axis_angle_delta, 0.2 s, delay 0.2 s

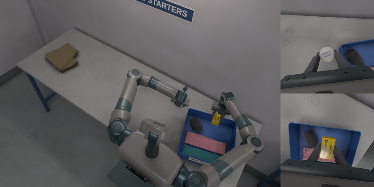R 709 -160 168, 0 1 -100, 27 -96 0, 49. L 660 125 170, 43 12 -90, 27 -96 0, 57. Base. Camera -357 -212 1565, 51 36 -78, 59 -80 2

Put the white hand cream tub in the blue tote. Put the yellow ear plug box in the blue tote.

right position: 0.0 0.1 0.0; rotation: -1.00 -0.08 -0.02 0.2; gripper: 4.4
left position: 0.0 0.1 0.0; rotation: -0.95 -0.23 -0.20 0.1; gripper: 5.2
base: -0.3 -6.6 -0.1
